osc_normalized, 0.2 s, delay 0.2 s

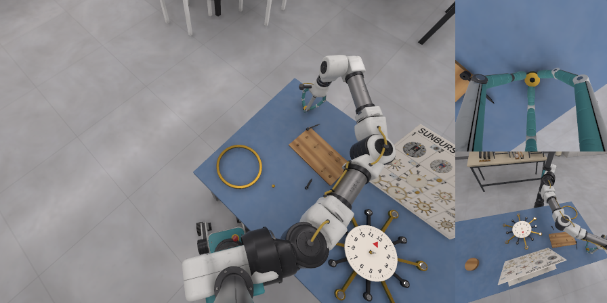R 626 -545 832, 0 0 -100, 72 -69 0, 24, tips 0 -17 199, 17 10 199, -16 9 199. Base. Camera 138 -23 1754, 35 -7 -93, -22 -98 -1

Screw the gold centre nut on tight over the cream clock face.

[-0.003, 0.001, 0.047, 0.000, 0.000, 0.000, 0.90, 0.000, 0.000, 0.000, 0.000, 0.000, 0.000, 0.000, 0.000, 0.000, 0.000, 0.000, 0.000]
